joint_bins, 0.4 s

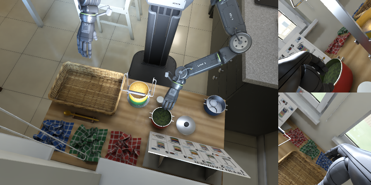R joints 120 69 -111 121 73 -69 55, 500 -272 397, 0 0 -100, 100 0 0, 81, tips 13 -10 103, 18 89 104, 3 90 105, -11 90 102, -24 88 86. L joints 69 37 -114 95 -8 -45 101, 564 119 90, 34 -3 -94, -90 29 -33, 26, tips 13 -20 104, 17 -59 105, 3 -59 105, -11 -59 102, -23 -61 92. Torso joints 772. Base. Camera 976 18 1069, -42 -5 -91, -22 97 4

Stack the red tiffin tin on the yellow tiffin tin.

128 128 128 128 128 128 128 255 128 128 128 128 128 128 128 128 128 128 128 128 128 128 128 116 123 131 113 116 135 134 82 128 128 128 128 128 128 128 128 128 128 128 128 128 128 128 128 128 128 128
